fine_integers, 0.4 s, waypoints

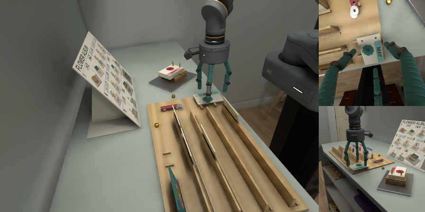R 332 -99 48, 0 0 -100, 48 -88 0, 100. Camera 606 514 461, -9 -81 -58, -98 17 -9
33156,-9934,4756,30392,7795,17,10000

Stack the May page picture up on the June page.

33595,-10048,2745,30399,7715,-28,9503
